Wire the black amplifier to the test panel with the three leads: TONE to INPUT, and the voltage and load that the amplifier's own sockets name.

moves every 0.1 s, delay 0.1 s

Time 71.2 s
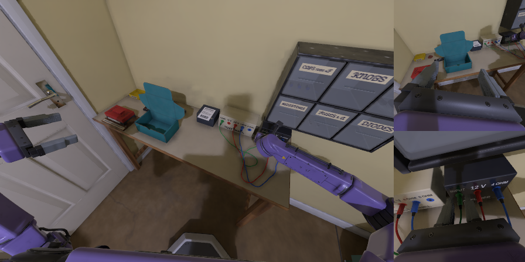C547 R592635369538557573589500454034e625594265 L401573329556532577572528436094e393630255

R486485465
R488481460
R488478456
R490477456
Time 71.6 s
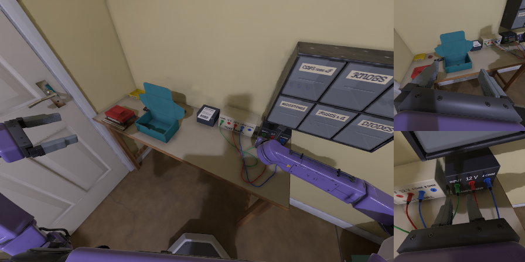C547 R588629356538557573589500454034e628590259 L401573329556532577572528436094e393630255

R491478459
R494481466
R495486474
R497491484
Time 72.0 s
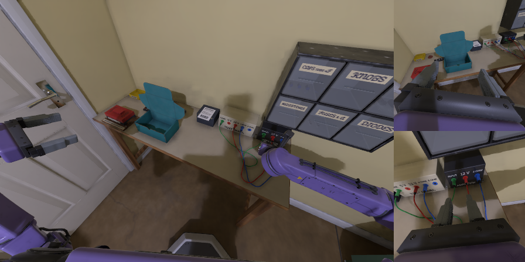C547 R585622344538557573589500454034e631586254 L401573329556532577572528436094e393630255

hold
hold
hold
hold
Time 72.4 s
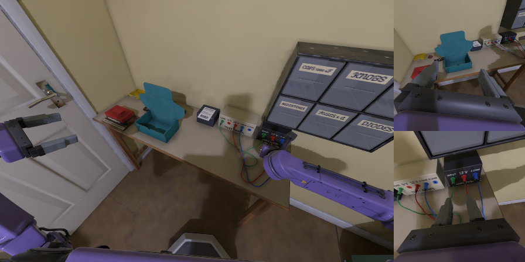C547 R584621342538557573589500454034e631585253 L401573329556532577572528436094e393630255

hold
hold
hold
hold
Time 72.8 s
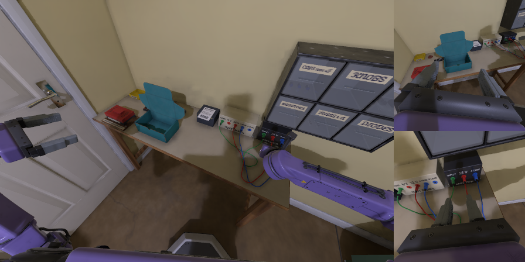C547 R584621342538557573589500453034e631585253 L401573329556532577572528436094e393630255

hold
hold
hold
hold
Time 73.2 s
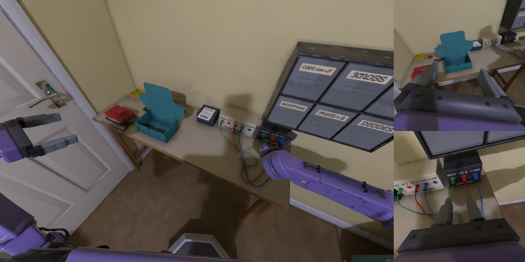C547 R584621342538557573589500453034e631585253 L401573329556532577572528436094e393630255

done
